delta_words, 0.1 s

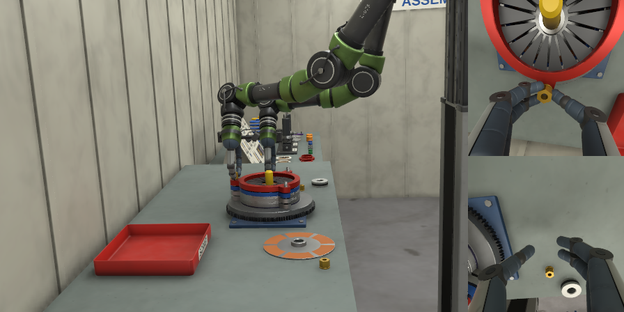R 99 441 1853, 0 100 0, 13 0 99, 34, tips 0 -26 146, 12 25 146, -12 26 146. L -22 392 1624, 1 100 9, -16 9 -98, 10, tips 0 14 143, 12 -12 145, -12 -14 145. Base. Camera 519, -1 20 98, 100 6 0

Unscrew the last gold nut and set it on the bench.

R right 0 close 1t500500500i500501500m500500500 L right 1 up 2 tipnear 1 ccw 39 close 10t500472483i500520490m500524488 B500500500
